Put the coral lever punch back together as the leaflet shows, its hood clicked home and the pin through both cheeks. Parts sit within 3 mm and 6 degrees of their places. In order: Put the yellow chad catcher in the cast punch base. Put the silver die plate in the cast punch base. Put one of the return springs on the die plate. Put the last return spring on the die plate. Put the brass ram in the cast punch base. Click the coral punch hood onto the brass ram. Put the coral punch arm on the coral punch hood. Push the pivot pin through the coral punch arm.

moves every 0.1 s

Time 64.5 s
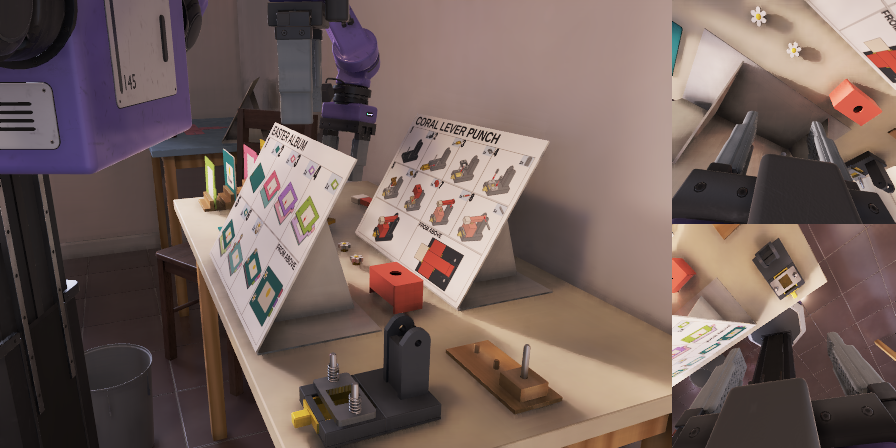C518 R492518396500600500496500400094e440426339 L500559506486598484574499433058e465435526

R500500499 B500500540
B500500529
B500500517
R500500498 L501499498
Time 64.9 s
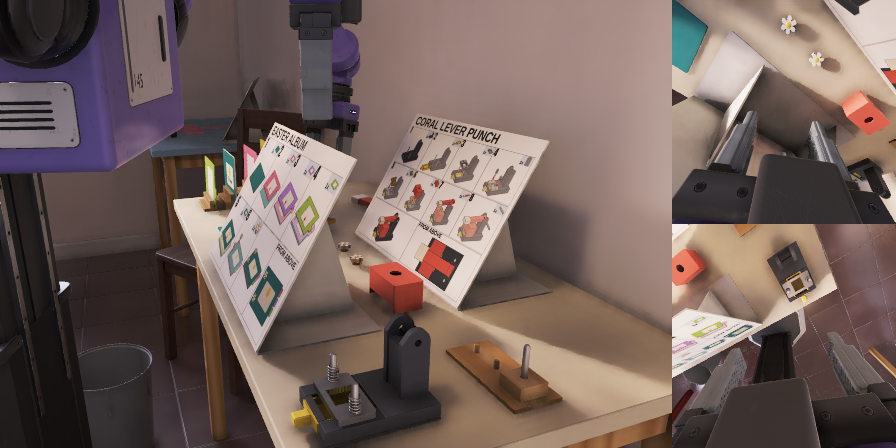C518 R494518402500600500504500400094e449426342 L494559512488598483579499438058e456435531

hold
hold
L500500500
hold
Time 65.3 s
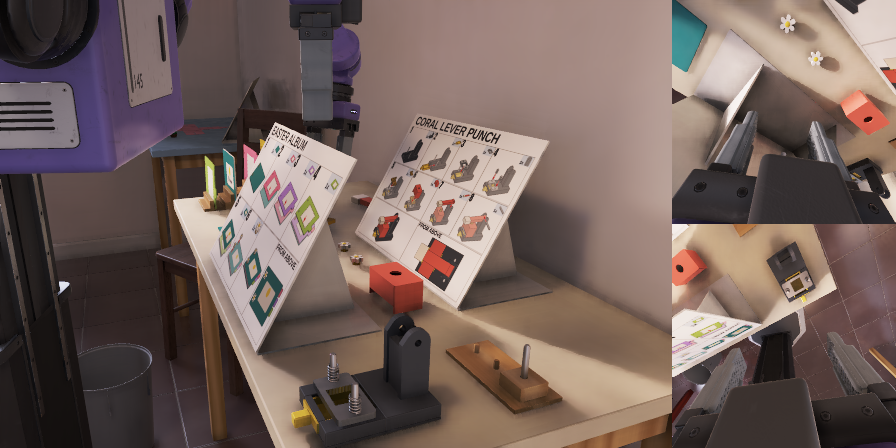C518 R494518401500600500504500400094e448426342 L495559512487598483579500438058e456435530

hold
L499498510
L499498521500501500500
L498507540
